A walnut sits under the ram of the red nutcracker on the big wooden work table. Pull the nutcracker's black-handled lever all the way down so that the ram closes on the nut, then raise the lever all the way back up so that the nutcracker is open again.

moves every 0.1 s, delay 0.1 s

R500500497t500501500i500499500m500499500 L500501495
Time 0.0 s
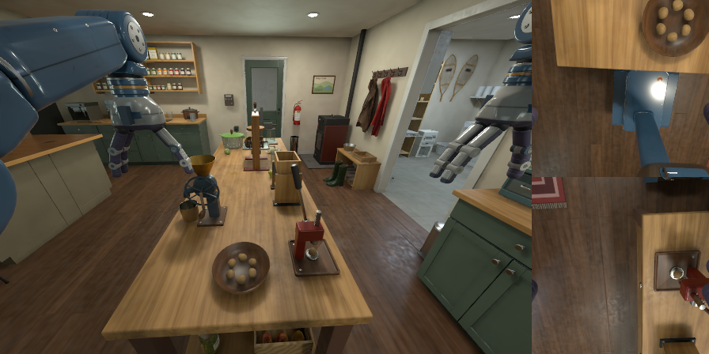C527 R600535328501600500400501494126t500425646i512574647m488574647e585510251 L436540343500600500600500506126t500575645i512426647m488426647e441512263

R495501500501503504500t500512500i500488500m500488500 L500499496
R486506507502508510500
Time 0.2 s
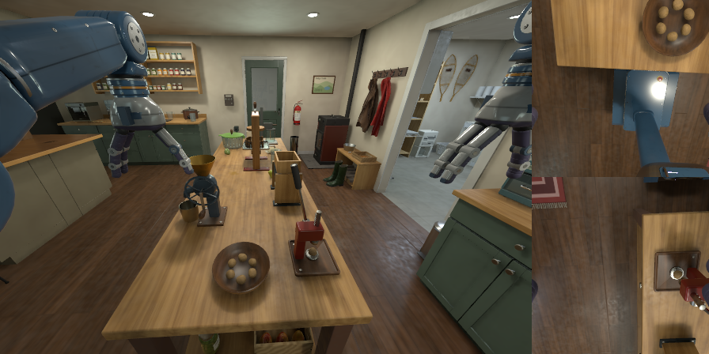C526 R600535328500600500400500494126t500426646i512573647m488573647e585510251 L436540342500600500600500506126t500575645i512426647m488426647e441512263

R477514516502512519500t500511499i500489499m500489499
R471521523502513527500t500507499i500490499m500490499
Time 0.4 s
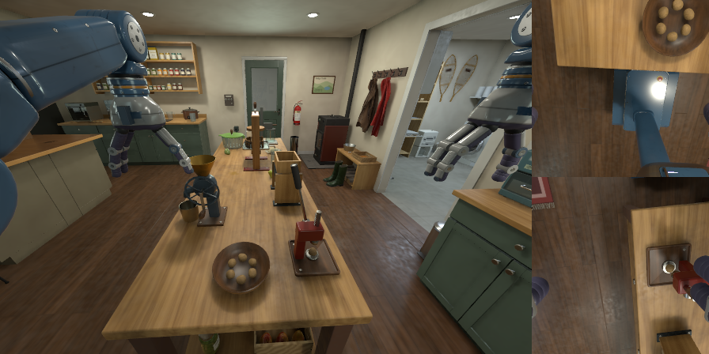C526 R597536331492600502400492501110t500436646i512563647m488563647e585511252 L436539343500600500600500506126t500575645i512426647m488426647e441512263

R469526526501513532500t500506500i500489500m500489500
R470527526501512534500t500506500i500488500m500488500
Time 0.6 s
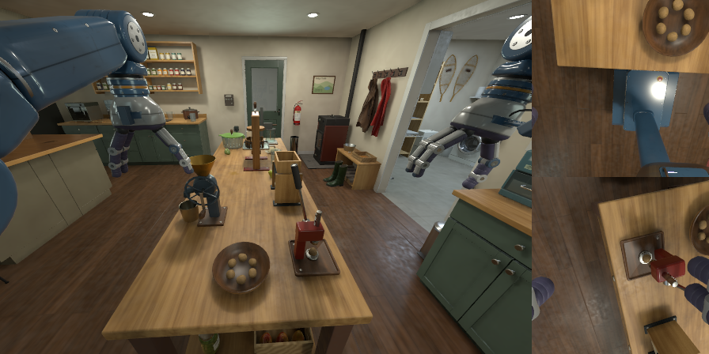C526 R590541337472596505405472509101t500440645i512557646m488557646e588513255 L436540343500600500600500506126t500575645i512426647m488426647e441512263

R473526523500510536500t500506500i500488500m500488500
R474523521501509536500t500507500i500488500m500488500
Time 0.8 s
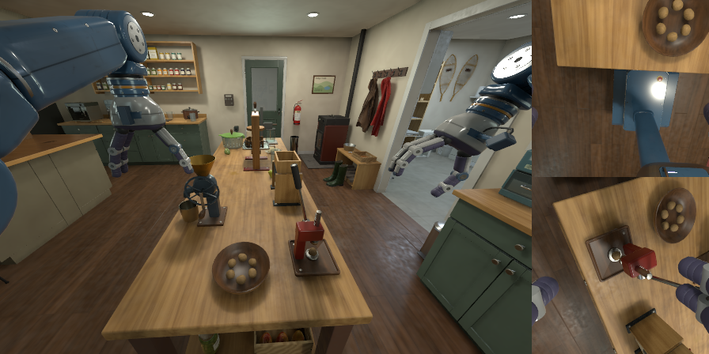C527 R583546343451587508415450517090t500443646i512550647m488550647e592516257 L436540343500600500600500506126t500575645i512426647m488426647e441512263

R476520519501509536500t500508500i500488500m500488500
R477516518500510536500t500509500i500495500m500495500
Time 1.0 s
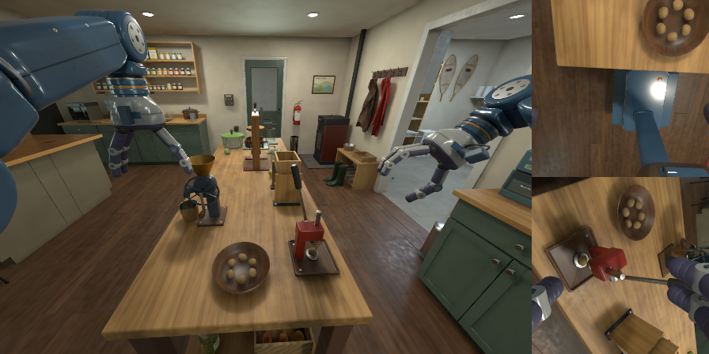C527 R577551347431572511431431521079t500447646i512543647m488543647e597519258 L436539343500600500600500506126t500575645i512426647m488426647e441512263

R479513517499511535500t500509500i500495500m500495500
R480510516499511535500t500509500i500496500m500496500
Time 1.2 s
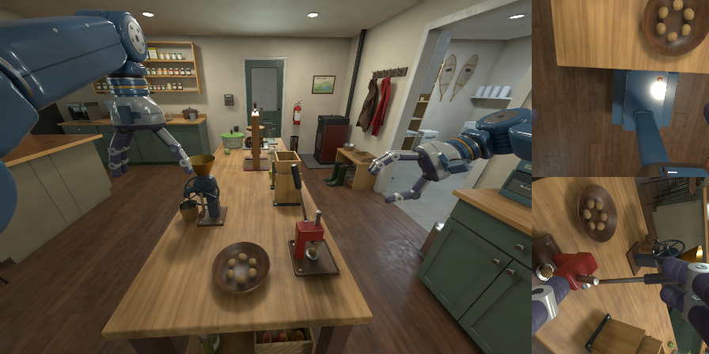C526 R572553352416553516452416526070t500452646i512539647m488539647e602523259 L436539343500600500600500506126t500575645i512426647m488426647e441512263

R481507514498512534500t500509500
R482506513495514534500t500502500i500495500m500495500
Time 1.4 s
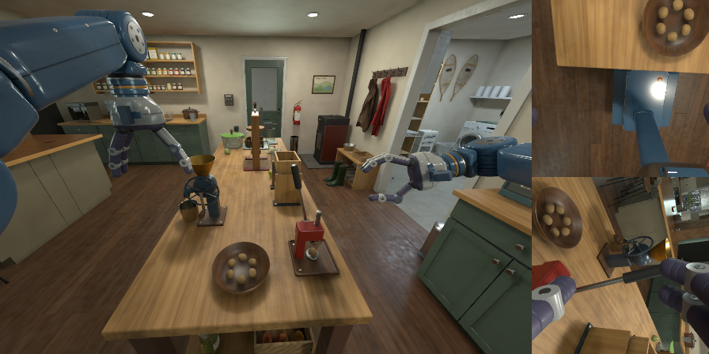C527 R567555356408531521475408529062t500458646i512537647m488537647e606527259 L436539343500600500600500506126t500575645i512426647m488426647e441512263

R483504513493515532500t500511498i500489498m500489498
R482503512490516532500t500504500i500497500m500497500
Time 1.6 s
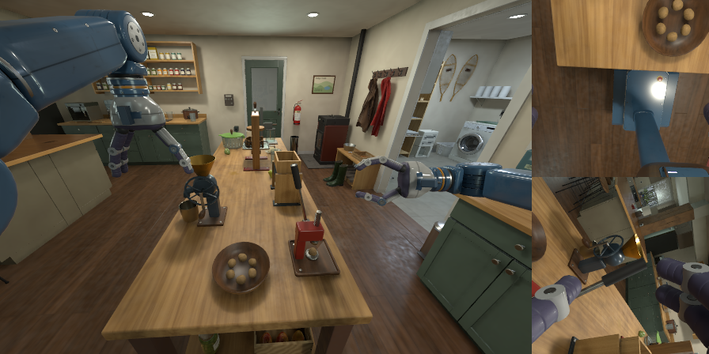C527 R563555359405511529500406535057t500460646i512535647m488535647e610531258 L436539343500600500600500506126t500575645i512426647m488426647e441512263

R480504512487516530500t500512498i500494499m500494499
R478505511484516527500t500498501i500506501m500506501
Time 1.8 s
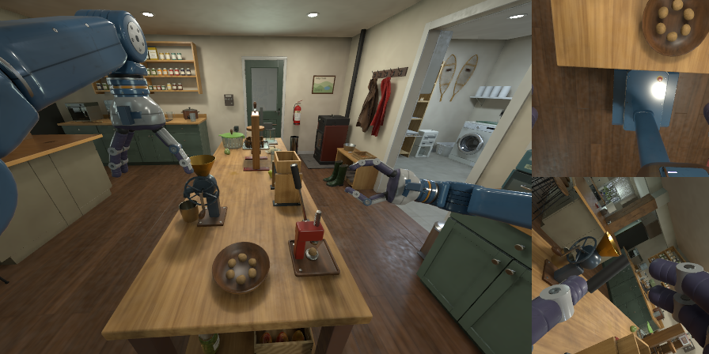C527 R559556363408492539525412540047t500466645i512530646m488530646e612533258 L436539343500600500600500506126t500575645i512426647m488426647e441512263

R475507509480516524500
R471510507476516522500
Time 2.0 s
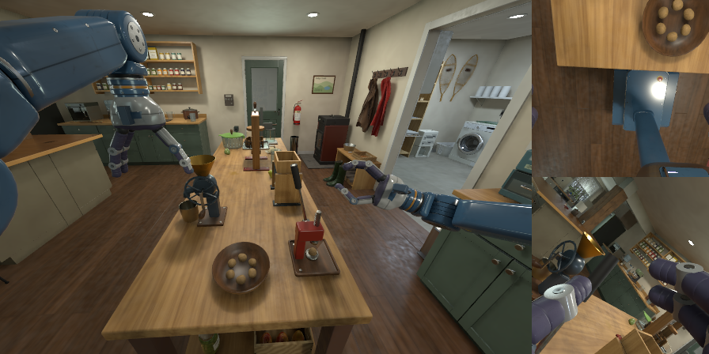C527 R554557366416481550545424547047t500468645i512531646m488531646e612533259 L436539343500600500600500506126t500575645i512426647m488426647e441512263

R467514506474516519500
R465517505473517516500
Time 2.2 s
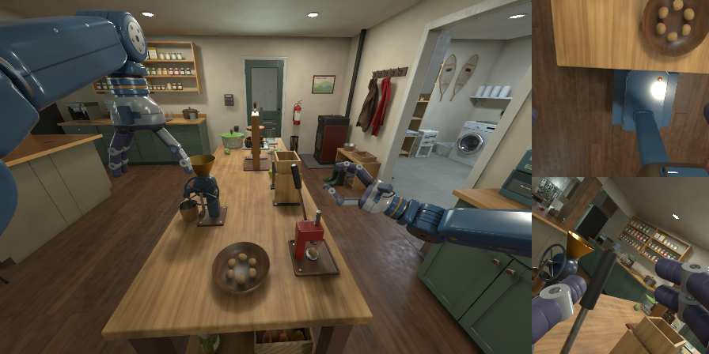C527 R547559368424479562560440553054t500464646i512535647m488535647e610531259 L436539343500600500600500506126t500575645i512426647m488426647e440512263

R467518504474518513500
R472517502477520510500
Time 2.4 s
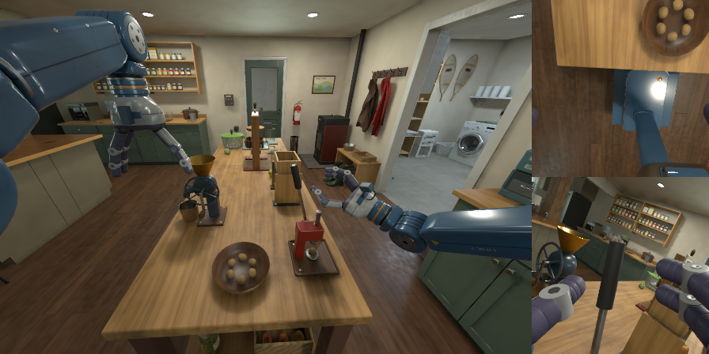C526 R540563370434485574572458555055t500464646i512535647m488535647e601524261 L436539343500600500600500506126t500575645i512426647m488426647e440512263

R481513501484519507500
R489507500490516504500
